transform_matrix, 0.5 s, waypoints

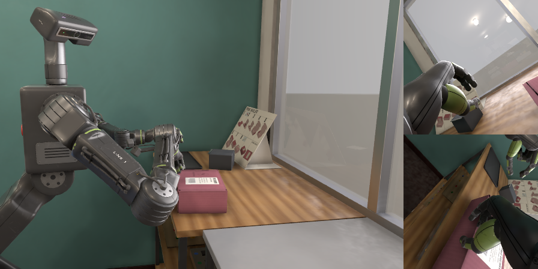R 381 -55 70, 28 -4 -96, 17 99 0, 23, tips 16 20 124, 15 73 126, 6 44 74, -10 40 66, -22 39 59. L 462 165 163, 81 -17 -56, -54 13 -83, 21, tips 15 -29 124, 24 -65 126, 7 -65 125, -10 -41 66, -21 -39 60. Base. Camera 51 -1145 444, 36 92 -17, 93 -36 2
right matrix: -0.945 0.171 0.279 0.381 0.165 0.985 -0.045 -0.055 -0.282 0.004 -0.959 0.070; gripper: 0.023; thumb: 0.016 0.020 0.124; index: 0.015 0.073 0.126; middle: 0.006 0.044 0.074; ring: -0.010 0.040 0.066; little: -0.022 0.039 0.059
left matrix: -0.211 -0.545 0.812 0.462 -0.977 0.128 -0.168 0.165 -0.012 -0.829 -0.559 0.163; gripper: 0.021; thumb: 0.015 -0.029 0.124; index: 0.024 -0.065 0.126; middle: 0.007 -0.065 0.125; ring: -0.010 -0.041 0.066; little: -0.021 -0.039 0.060
base: 0.000 0.000 0.000

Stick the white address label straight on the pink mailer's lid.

right matrix: -0.944 0.171 0.281 0.387 0.165 0.985 -0.044 -0.055 -0.284 0.005 -0.959 0.076; gripper: 0.025; thumb: 0.014 0.017 0.124; index: 0.015 0.076 0.126; ring: -0.010 0.041 0.066; little: -0.021 0.039 0.059
left matrix: -0.211 -0.545 0.812 0.463 -0.977 0.128 -0.168 0.165 -0.012 -0.829 -0.560 0.163; index: 0.024 -0.064 0.126; ring: -0.010 -0.041 0.065
